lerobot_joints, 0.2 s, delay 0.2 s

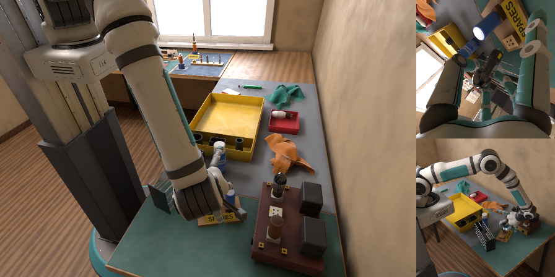R joints 35 70 80 -151 -68 -70, 494 -166 144, -16 67 -72, -97 -25 -1, 31, tips 0 -21 145, 100 -33 140, 14 20 146, -13 20 146, -100 -33 140. Torso joints 871. Base. Camera 636 -552 632, -26 74 -62, 96 29 -6
{"j1.pos": 35.2, "j2.pos": 70.1, "j3.pos": 80.3, "j4.pos": -150.6, "j5.pos": -68.2, "j6.pos": -70.4, "grip.pos": 19, "thumb_x.pos": 0.0, "thumb_y.pos": -21.3, "thumb_z.pos": 145.1, "index_x.pos": 100.1, "index_y.pos": -32.6, "index_z.pos": 139.9, "middle_x.pos": 13.8, "middle_y.pos": 20.2, "middle_z.pos": 146.0, "ring_x.pos": -13.1, "ring_y.pos": 20.1, "ring_z.pos": 145.8, "little_x.pos": -99.9, "little_y.pos": -32.5, "little_z.pos": 140.0, "t1.pos": 870.6, "forward.pos": 0.0, "left.pos": 0.0, "turn_left.pos": 0.0}

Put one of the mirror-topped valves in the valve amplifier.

{"j1.pos": 39.0, "j2.pos": 65.6, "j3.pos": 89.0, "j4.pos": -127.9, "j5.pos": -62.4, "j6.pos": -71.7, "grip.pos": 10, "thumb_x.pos": 0.0, "thumb_y.pos": 12.5, "thumb_z.pos": 120.2, "index_x.pos": 99.9, "index_y.pos": -32.5, "index_z.pos": 140.3, "middle_x.pos": -5.2, "middle_y.pos": -7.3, "middle_z.pos": 124.1, "ring_x.pos": 4.9, "ring_y.pos": -7.8, "ring_z.pos": 124.8, "little_x.pos": -99.8, "little_y.pos": -32.4, "little_z.pos": 140.4, "t1.pos": 870.5, "forward.pos": -0.1, "left.pos": -0.2, "turn_left.pos": 0.0}
